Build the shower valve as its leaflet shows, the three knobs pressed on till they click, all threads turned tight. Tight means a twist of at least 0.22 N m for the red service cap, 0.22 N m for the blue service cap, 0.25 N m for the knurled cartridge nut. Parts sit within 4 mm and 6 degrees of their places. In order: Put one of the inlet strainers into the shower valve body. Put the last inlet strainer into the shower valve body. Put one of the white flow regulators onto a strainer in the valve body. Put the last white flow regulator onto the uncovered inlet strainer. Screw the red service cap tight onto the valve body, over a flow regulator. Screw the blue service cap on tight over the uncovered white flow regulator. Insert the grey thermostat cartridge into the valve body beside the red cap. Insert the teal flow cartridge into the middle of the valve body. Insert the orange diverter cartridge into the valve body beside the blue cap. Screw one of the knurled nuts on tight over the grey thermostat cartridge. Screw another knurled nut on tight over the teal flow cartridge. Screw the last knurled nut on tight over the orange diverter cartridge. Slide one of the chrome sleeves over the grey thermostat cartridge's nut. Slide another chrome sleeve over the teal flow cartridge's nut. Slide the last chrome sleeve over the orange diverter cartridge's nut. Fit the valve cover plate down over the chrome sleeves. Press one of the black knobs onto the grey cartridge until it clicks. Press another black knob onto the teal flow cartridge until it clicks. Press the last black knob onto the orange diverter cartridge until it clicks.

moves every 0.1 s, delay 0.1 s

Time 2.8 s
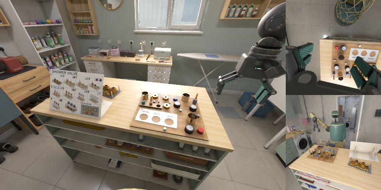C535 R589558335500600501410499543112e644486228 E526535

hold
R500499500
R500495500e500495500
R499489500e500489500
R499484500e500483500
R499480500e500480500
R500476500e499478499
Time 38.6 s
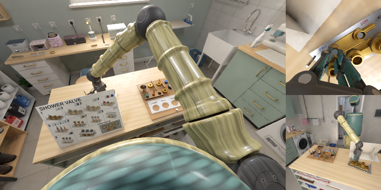C550 R418672385500600500427500568016e508535367 E484550

hold
hold
hold
R500500500500500500513
hold
hold
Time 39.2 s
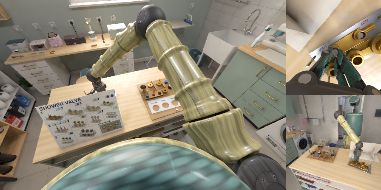C550 R418672385500600500427500568018e507535367 E484550

hold
hold
hold
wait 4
R502490500
R506479501e512485499
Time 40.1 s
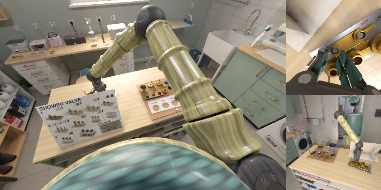C550 R419672385500600500427500568030e508535367 E484550

R517472503e522481501
R529473504500500500505
R538481506
R540489507499500500500e535485503
R535496506e531492504
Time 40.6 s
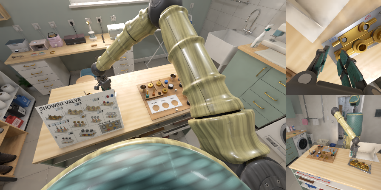C550 R432660388500600501427499568035e519524367 E484550

R531499505e525494503
R532499504e524493502
R538499503e529492501
R550500500e537490500
R560500498e545487498
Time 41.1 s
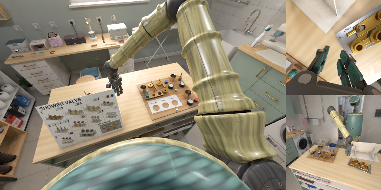C550 R451659391500600500427499568035e535519369 E484550

R566499494e549486496
R567500490e549485493
R566500486e548485490
R566500483e548486488
R566500482e548486486
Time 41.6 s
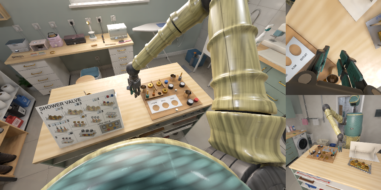C550 R487659387499600501426499568035e561511366 E484550

R566499481e549486483
R566499481e550489481
R566500480e551491479
R566500481499500499500e551493477
R566500481e552495474
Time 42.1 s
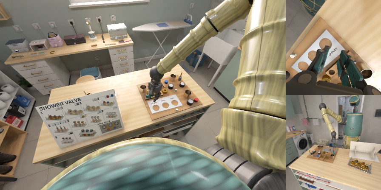C550 R522659377499600501426499568035e589505357 E484550

R565501481e552496472
R564503481e550499470
R558506483e543501473
R551510485e535504478
R539516490e522508489
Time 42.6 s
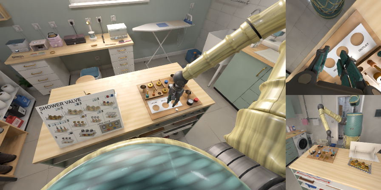C550 R555661368499600500426499568035e617504342 E484550

R527521493e510511500
R515520497e502511507
R506515499e498510509
R501508500
hold
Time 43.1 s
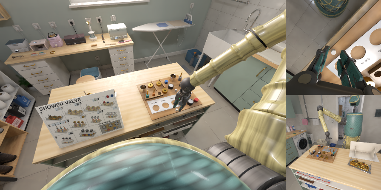C550 R566671365500600500426500568035e624509341 E484550

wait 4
R499499500
hold
hold
R499500500
hold
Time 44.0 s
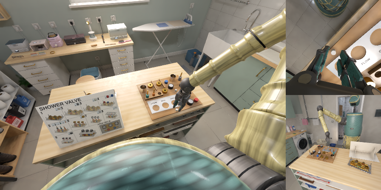C550 R566671366500600500427500568035e624510342 E484550

R499504500
R499513500
R500518500
R500518500
R500512500
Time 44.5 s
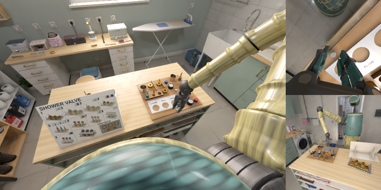C550 R566676366500600500427500568035e622513345 E484550

hold
R499500500
R499499500500500500476
hold
hold
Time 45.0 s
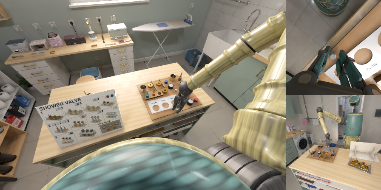C550 R566679366500600500427500568018e621516347 E484550

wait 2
R499500499500500500497
R499500500500500500506
hold
R500500500
R500498499
